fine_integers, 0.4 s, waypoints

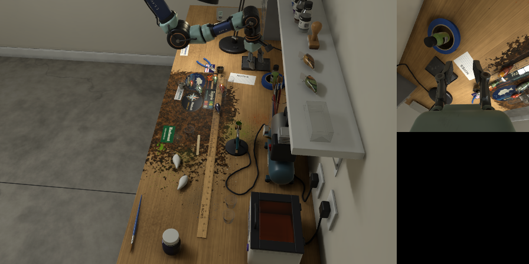R -45 510 135, -10 19 -98, 72 -67 -20, 44. Base. Camera 1438 413 1088, -72 -8 -69, -11 99 -1
-4517,50974,13450,-26868,-11548,246,4405,0,0,0

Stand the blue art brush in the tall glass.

-3273,48384,11329,-29758,-5681,3511,4406,-19,-1,0
